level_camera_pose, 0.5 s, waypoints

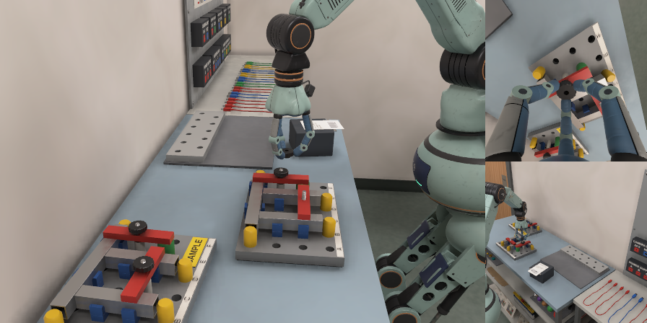R 97 389 930, 1 100 0, 39 0 -92, 26, tips 0 -21 147, 18 11 146, -19 11 147. Base. Camera 1370, 0 41 91, 100 0 0
R524597482501600500539500408026t500500500i500500500m500500500 B500500500

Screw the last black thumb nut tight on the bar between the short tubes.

R530599457501600499565499424012t500509497i490493495m511494495
